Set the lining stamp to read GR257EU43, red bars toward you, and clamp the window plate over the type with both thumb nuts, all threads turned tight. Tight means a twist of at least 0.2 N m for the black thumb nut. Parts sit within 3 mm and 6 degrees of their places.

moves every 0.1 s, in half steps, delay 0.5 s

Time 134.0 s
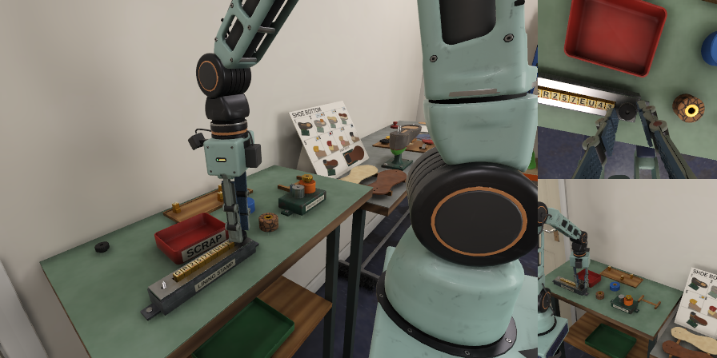C521 R486569365500600500503500600033e540444322

hold
hold
R500500500500522500488
R500500500500546500500
R500500500500572500500
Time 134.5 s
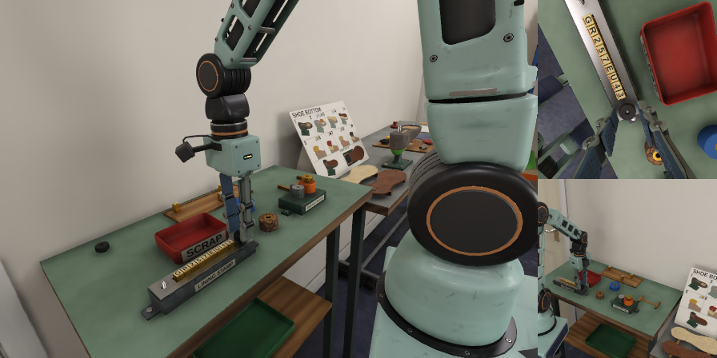C521 R486569365500600500431500572033e540444322

R500500500500592500500
R500500500500600500500
R500500500500602500494
R500500500500602500500
R500500500500602500500
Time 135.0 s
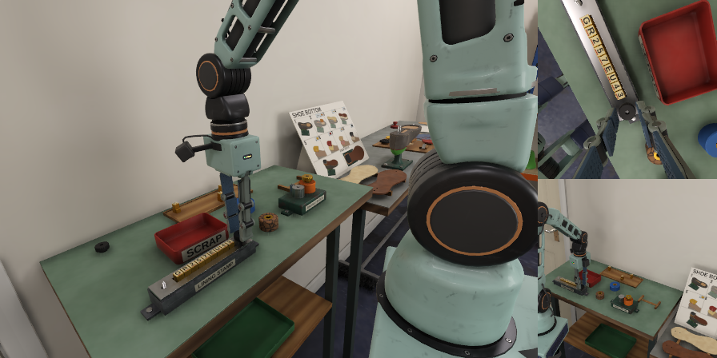C521 R486568365500600500440500580027e540444322

R500500500500602500500
R500500500500602500500
R500500500500602500500
R500500500500598500500
R500500500500580500500
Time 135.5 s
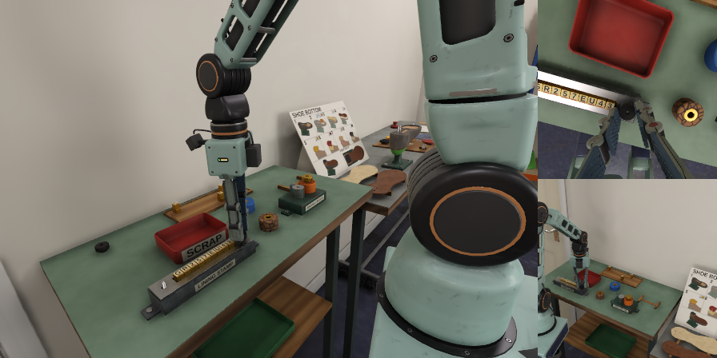C521 R486569365500600500536500593025e539444322

R500500500500562500500
R500500500500550500500
R500500500500546500500
R500500500500546500500
R500500500500546500500
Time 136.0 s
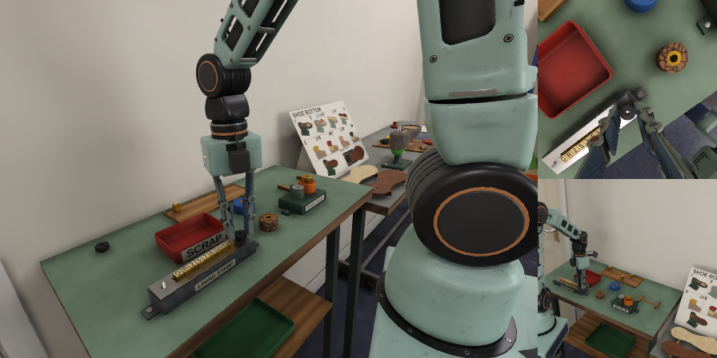C521 R486569365500600500597500526025e539444321

R500500500500544500500
R500500500500546500500
R500500500500546500500
R500500500500544500500
R500500500500534500500
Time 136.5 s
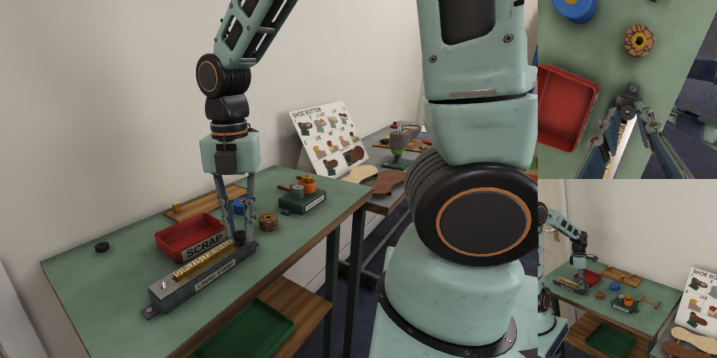C521 R486569365500600500598500479025e539444321

R500500500500494500500
hold
hold
hold
hold
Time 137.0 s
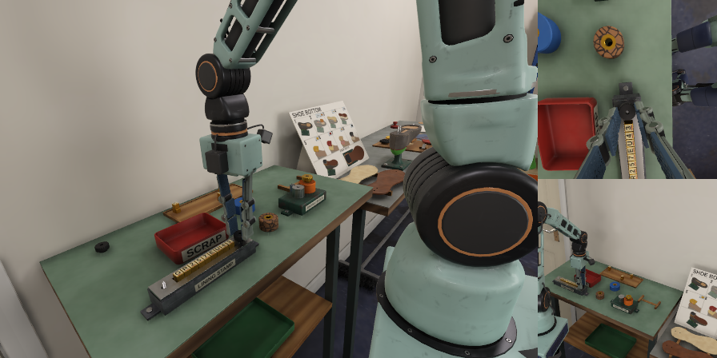C521 R486569365500600500581500442026e539444321

R500500500500506500500
R500500500500512500500
R500500500500514500500
R500500500500514500500
R500500500500510500500
hold
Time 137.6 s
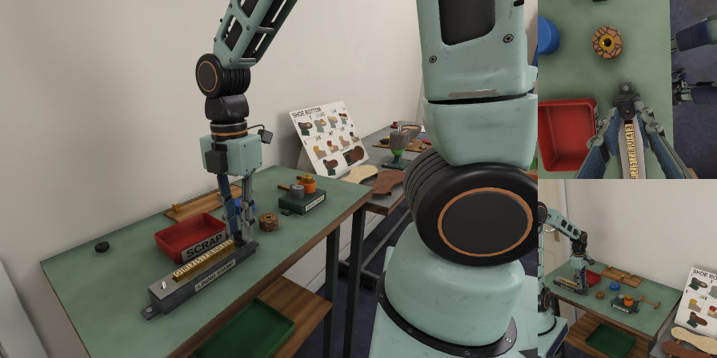C521 R486569365500600500584500445025e539444321

hold
R500500500500512500500
R500500500500522500500
R500500500500534500500
R500500500500542500500
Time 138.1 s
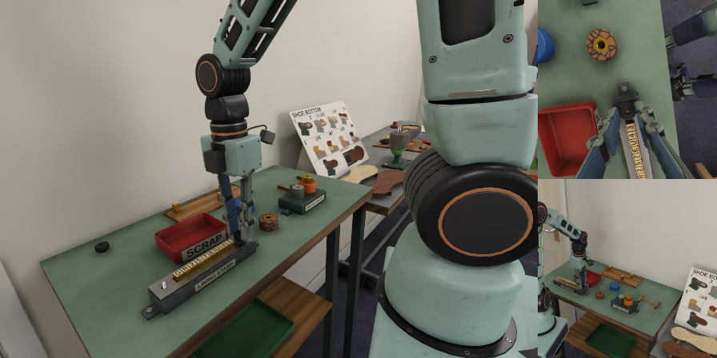C521 R486569365500600500579500438025e539444321

R500500500500546500500
R500500500500544500500
R500500500500536500500
R500500500500526500500
R500500500500516500500
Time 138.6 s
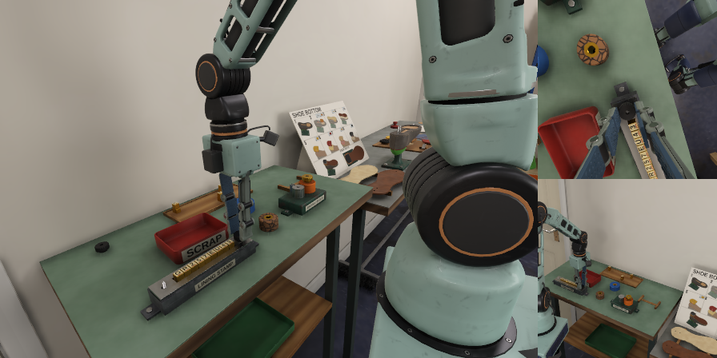C521 R486569365500600500565500424026e539444321

hold
hold
R500500500500502500512
hold
hold
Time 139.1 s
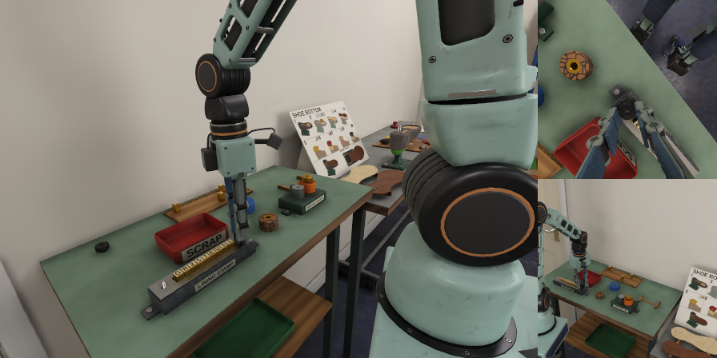C521 R486569365500600500538500407026e538444321

hold
R500498500
R498480501500496500500
R488460501500488500500
R461454504500456500500
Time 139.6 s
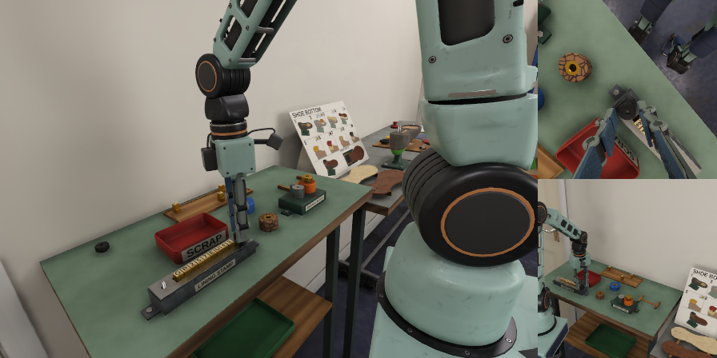C521 R486569365500600500536500407038e538444321

R430462506500422500500
R411474507500402500500
R409484507500398500500
R409490507500398500500
R407496508500396500500
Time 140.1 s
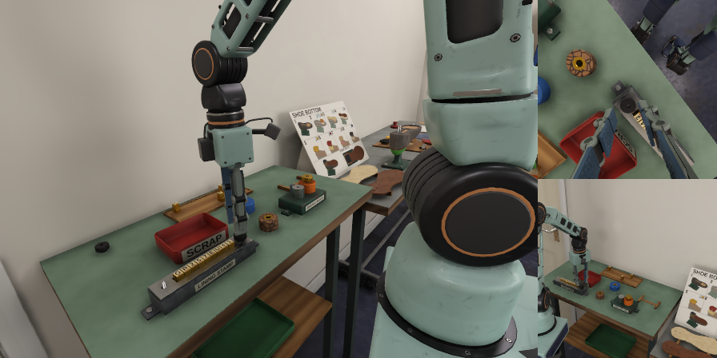C521 R482562366500600500550500413038e540444320

R410500509498396501500
R410502509500398503500
R411506507500400503500
R411508507501398502500
R410512509501396502500
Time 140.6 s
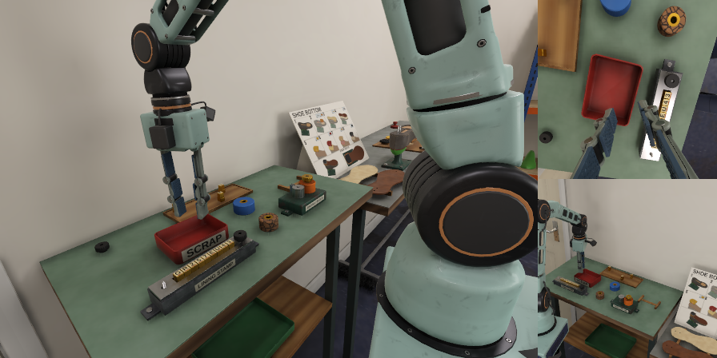C521 R457557368501600500600499491038e523449325

R410516509501396502500
R411522507500398500500
R413528506498402501500
R429536507500418503500
R443540507500436503500
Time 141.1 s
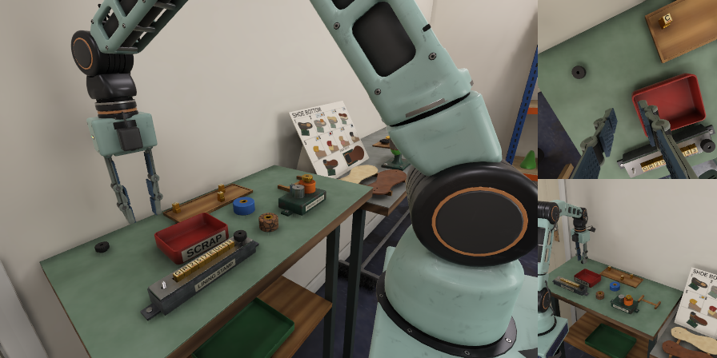C521 R432559371501600500563499578038e506459334

R465538503501460502500
R486530501501484502500
R497514500
hold
hold
